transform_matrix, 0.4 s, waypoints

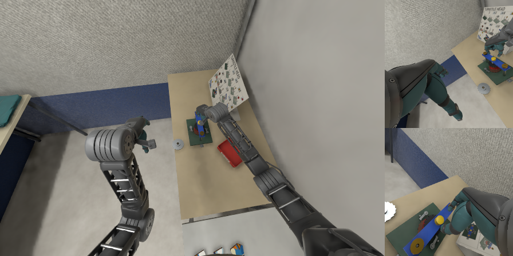R 621 -123 171, 0 0 -100, 95 32 0, 26, tips 15 18 125, 15 75 126, 6 43 74, -10 40 66. L 451 140 380, 0 0 -100, -100 0 0, 96, tips 15 12 123, 21 -106 124, 4 -106 125, -13 -107 122. Base. Head -9 63. Camera 223 -9 849, 45 -7 -89, -15 -99 0
right matrix: -0.321 0.947 0.004 0.621 0.947 0.321 0.002 -0.123 0.001 0.005 -1.000 0.171; gripper: 0.026; thumb: 0.015 0.018 0.125; index: 0.015 0.075 0.126; middle: 0.006 0.043 0.074; ring: -0.010 0.040 0.066
left matrix: 0.000 -1.000 0.000 0.451 -1.000 0.000 0.000 0.140 0.000 0.000 -1.000 0.380; gripper: 0.096; thumb: 0.015 0.012 0.123; index: 0.021 -0.106 0.124; middle: 0.004 -0.106 0.125; ring: -0.013 -0.107 0.122
base: 0.000 0.000 0.000
head: -0.150 1.098

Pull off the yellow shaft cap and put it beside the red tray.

right matrix: -0.321 0.947 0.004 0.621 0.947 0.321 0.003 -0.122 0.002 0.005 -1.000 0.157; gripper: 0.029; thumb: 0.015 0.017 0.125; index: 0.015 0.078 0.126; middle: 0.006 0.043 0.075; ring: -0.009 0.040 0.066
head: -0.150 1.097
